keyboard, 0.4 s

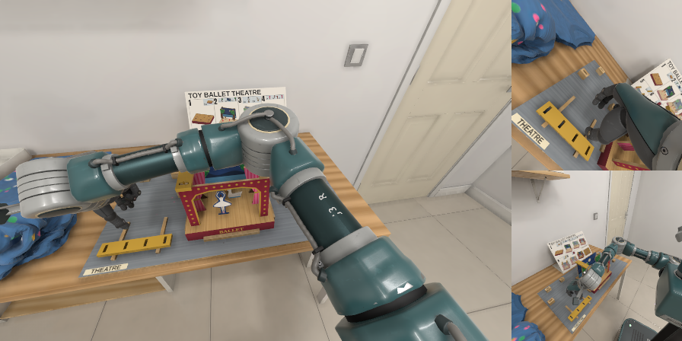R -328 384 289, 7 100 5, -40 -2 92, 48, tips 15 15 124, 24 78 126, 6 78 125, -10 40 66, -21 39 59. Base. Head -17 40. Camera 500, 0 64 77, 100 0 0

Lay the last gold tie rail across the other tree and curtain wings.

> d3 f38 s26 i2 e12 l1
